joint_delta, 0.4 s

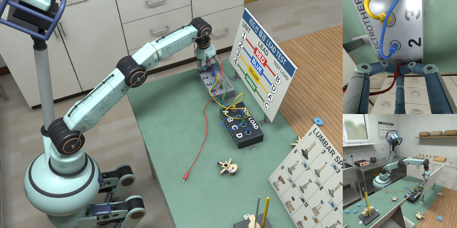R joints -15 45 30 -1 81 -124, 684 186 69, 16 9 -98, -74 66 -6, 7, tips 0 -16 132, 7 4 133, -9 6 132. Torso joints 51. Base. Camera 178 -1123 1322, 15 65 -74, 94 -32 -10

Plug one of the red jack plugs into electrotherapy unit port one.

R501504505500491499497t500517487i479488478m522486479 B500500500
